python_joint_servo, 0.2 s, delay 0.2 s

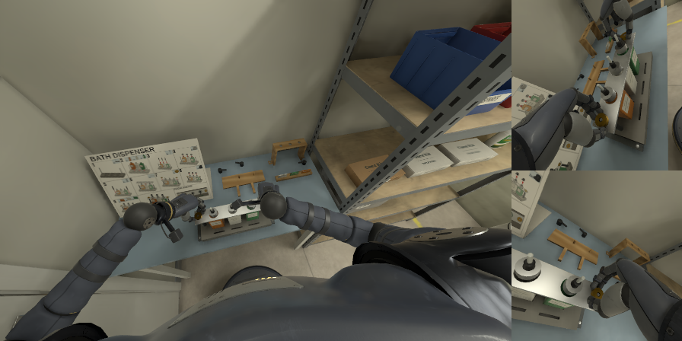R joints 13 30 -56 123 -7 -91 70, 397 -112 138, 0 0 -100, 98 -20 0, 16, tips 16 32 124, 22 59 123, 6 67 125, -9 40 60, -21 40 55. L joints 5 43 -33 119 42 -59 -6, 401 148 138, 0 -1 -100, -66 75 0, 21, tips 14 -30 125, 24 -68 126, 6 -64 125, -10 -40 65, -22 -40 58. Torso joints 923. Base. Camera 121 -16 764, 56 -13 -82, -23 -97 0
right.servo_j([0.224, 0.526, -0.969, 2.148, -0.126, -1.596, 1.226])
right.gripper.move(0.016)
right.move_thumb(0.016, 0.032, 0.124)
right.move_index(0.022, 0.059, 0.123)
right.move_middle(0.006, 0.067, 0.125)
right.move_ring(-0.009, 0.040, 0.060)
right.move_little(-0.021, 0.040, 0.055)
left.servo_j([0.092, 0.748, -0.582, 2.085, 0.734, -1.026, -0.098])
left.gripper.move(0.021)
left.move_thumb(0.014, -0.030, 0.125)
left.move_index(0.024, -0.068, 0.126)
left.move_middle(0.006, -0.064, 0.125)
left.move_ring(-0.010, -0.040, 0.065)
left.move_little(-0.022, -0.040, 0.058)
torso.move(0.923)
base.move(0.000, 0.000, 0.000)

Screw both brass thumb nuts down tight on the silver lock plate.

right.servo_j([0.192, 0.371, -0.929, 2.082, -0.280, -1.819, 1.398])
right.gripper.move(0.000)
right.move_thumb(0.016, 0.042, 0.121)
right.move_index(0.023, 0.057, 0.124)
right.move_middle(0.006, 0.056, 0.121)
right.move_ring(-0.010, 0.041, 0.057)
right.move_little(-0.021, 0.041, 0.052)
left.servo_j([0.089, 0.749, -0.582, 2.089, 0.730, -1.027, -0.095])
left.gripper.move(0.018)
left.move_thumb(0.016, -0.032, 0.124)
left.move_index(0.024, -0.064, 0.126)
left.move_middle(0.006, -0.063, 0.125)
left.move_little(-0.021, -0.040, 0.058)
